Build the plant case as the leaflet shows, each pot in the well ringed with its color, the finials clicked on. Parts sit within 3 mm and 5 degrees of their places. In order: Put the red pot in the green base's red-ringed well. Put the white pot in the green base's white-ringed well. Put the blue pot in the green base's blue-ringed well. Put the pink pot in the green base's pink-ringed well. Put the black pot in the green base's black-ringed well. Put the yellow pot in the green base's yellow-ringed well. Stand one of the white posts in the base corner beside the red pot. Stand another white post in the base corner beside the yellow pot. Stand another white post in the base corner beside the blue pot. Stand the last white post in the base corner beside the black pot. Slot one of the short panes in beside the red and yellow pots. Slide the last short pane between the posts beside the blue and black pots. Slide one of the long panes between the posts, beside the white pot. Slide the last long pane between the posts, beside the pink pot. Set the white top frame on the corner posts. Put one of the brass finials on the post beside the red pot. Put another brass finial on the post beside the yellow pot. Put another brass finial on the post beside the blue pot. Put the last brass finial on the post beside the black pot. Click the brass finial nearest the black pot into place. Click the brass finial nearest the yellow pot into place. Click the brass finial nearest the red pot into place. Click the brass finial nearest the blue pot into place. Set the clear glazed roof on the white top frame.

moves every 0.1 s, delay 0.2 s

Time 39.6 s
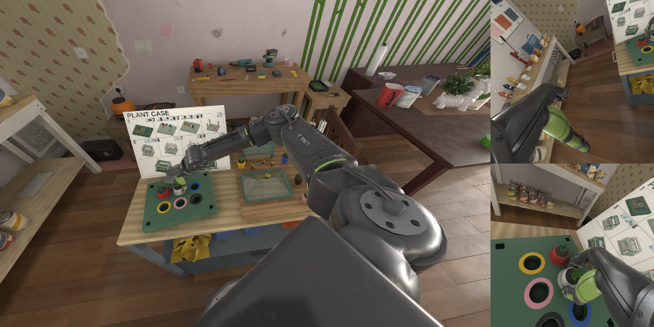C548 R429643346490598485413499549034t515522624i524572625m506571625r490543556l478541551e526566345 L376571213501600500563499422096t515512623i521394624m504394625r487393622l472396602e425535127 E461548

R501500500t500494500i500506500m500508500r500498504l500500503
Ri500504500m500508500l500499503
Rm500507501r500498507l501498506
R501497500
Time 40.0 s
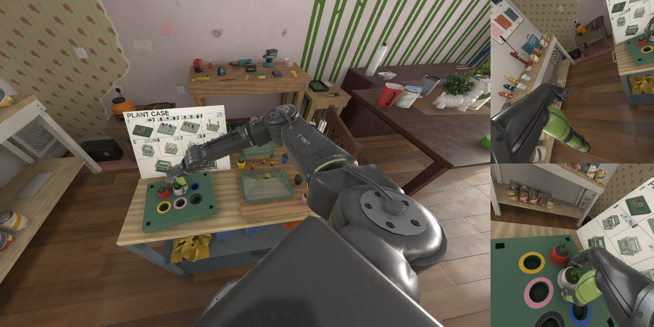C548 R429644346490598485413499549043t515518624i524576625m506575625r490543556l478541552e526566345 L376571213501600500563499422096t515512623i521394624m504394625r487393622l472396602e425535127 E461548

R502487500l500500503
R504474501m499500500r500500502l500500502
R512462505501500500500m500497500r500500502l500500502e516474505
R522456509t500498500i500502500m500499500r500500502
